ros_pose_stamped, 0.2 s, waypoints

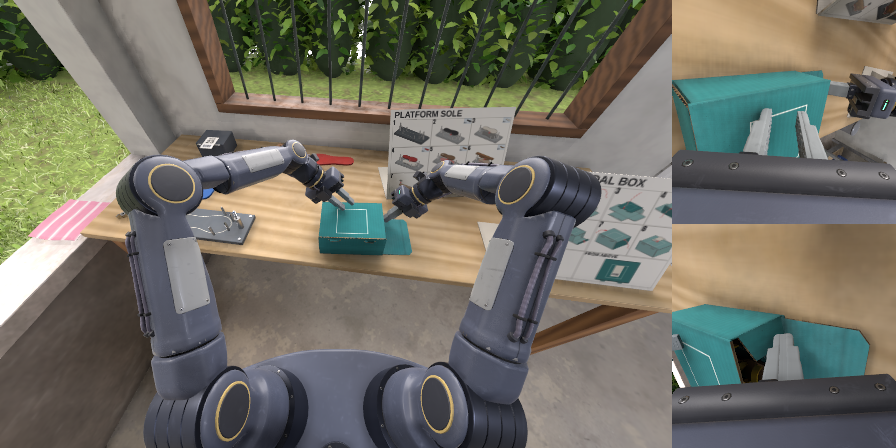R 566 -171 32, 3 59 -80, -3 -80 -60, 0. L 566 -34 101, -2 -67 -74, -3 -74 67, 26. Base. Head 0 51. Camera 49 -1 634, 63 0 -77, 0 -100 0
right_pose: {position: {x: 0.5662, y: -0.1708, z: 0.0322}, orientation: {x: -0.949, y: 0.021, z: -0.011, w: 0.314}}
right_gripper: {position: 0.0000}
left_pose: {position: {x: 0.5663, y: -0.0338, z: 0.1006}, orientation: {x: 0.933, y: -0.019, z: -0.006, w: 0.360}}
left_gripper: {position: 0.0262}
base: {forward: 0.0000, left: 0.0000, turn_left: 0.000}
head: {pan: -0.004, tilt: 0.884}

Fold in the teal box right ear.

right_pose: {position: {x: 0.5596, y: -0.1609, z: 0.0314}, orientation: {x: -0.938, y: 0.022, z: -0.009, w: 0.345}}
right_gripper: {position: 0.0001}
left_pose: {position: {x: 0.5660, y: -0.0341, z: 0.0930}, orientation: {x: 0.934, y: -0.018, z: -0.007, w: 0.358}}
left_gripper: {position: 0.0276}
base: {forward: 0.0000, left: -0.0002, turn_left: 0.000}
head: {pan: -0.007, tilt: 0.883}
